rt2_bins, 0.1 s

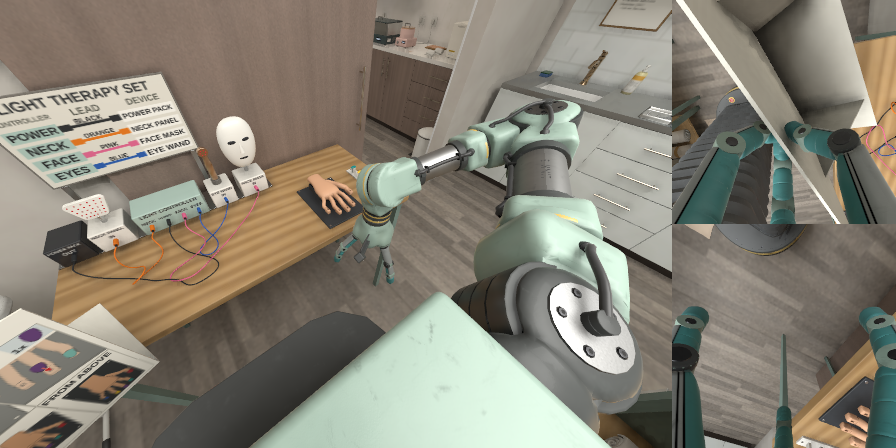R 309 -310 984, 0 0 -100, 100 0 0, 142, tips 0 -83 147, 71 41 146, -71 41 147. L 343 423 1168, 4 1 -100, 94 34 4, 0, tips 0 9 145, 5 -4 145, -5 -4 145. Base. Head -35 48. Camera 83 -48 1484, 55 -38 -74, -57 -82 0

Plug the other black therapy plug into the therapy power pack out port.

0 129 128 128 128 128 128 0 128 128 128 128 128 128 128 128 128 129 128 128 128 128 128 202 128 128 128 128 128 128 128 128 128 128 128 128 128 128
